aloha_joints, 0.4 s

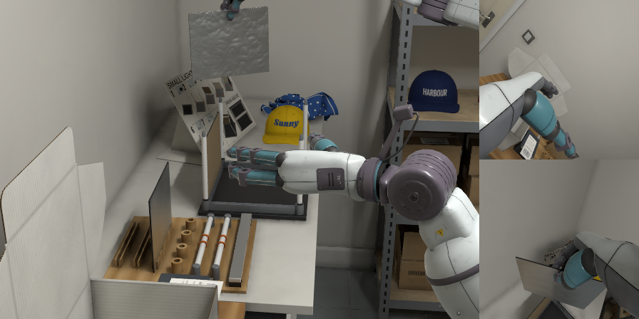R joints 89 80 -58 79 53 -75 77, 690 -829 1300, 39 6 -92, 27 -96 5, 0, tips 22 48 152, 33 67 155, 9 67 154. L joints 26 21 -3 133 40 -58 87, 633 106 1259, 38 -92 -9, -92 -39 6, 119, tips 21 13 152, 30 -130 154, 6 -130 154. Torso joints 546. Base. Camera 723 1174 1685, -3 -92 -38, -100 3 -1
[0.461, 0.370, -0.050, 2.327, 0.693, -1.018, 1.519, 1.00, 0.021, 0.013, 0.152, 0.030, -0.130, 0.154, 0.006, -0.130, 0.154, 1.561, 1.398, -1.016, 1.370, 0.919, -1.317, 1.347, 0.00, 0.022, 0.048, 0.152, 0.033, 0.067, 0.155, 0.009, 0.067, 0.154, 0.546, 0.000, 0.000, 0.000]

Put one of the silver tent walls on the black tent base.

[0.462, 0.369, -0.051, 2.327, 0.691, -1.019, 1.520, 1.00, 0.021, 0.013, 0.152, 0.030, -0.130, 0.154, 0.006, -0.130, 0.154, 1.551, 1.466, -0.998, 1.383, 0.803, -1.470, 1.552, 0.00, 0.024, 0.068, 0.144, 0.031, 0.056, 0.150, 0.008, 0.057, 0.149, 0.546, 0.000, 0.000, 0.000]
